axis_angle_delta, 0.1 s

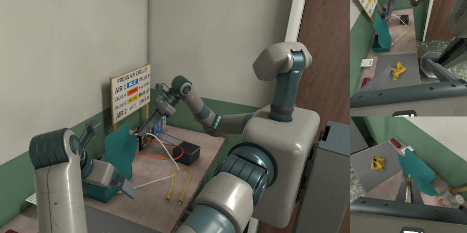R 602 -46 1108, 39 53 -76, 80 -60 0, 12. L 367 387 1185, 16 -62 -76, -97 -26 0, 128. Base. Camera -88 813 1649, 48 -78 -39, -84 -54 5

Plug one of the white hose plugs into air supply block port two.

right position: 0.5 -3.3 4.0; rotation: -0.01 0.01 -1.00 7.0; gripper: 0.0
left position: 0.0 0.0 0.0; rotation: 0.59 -0.81 -0.03 0.1
base: 0.0 0.0 0.0
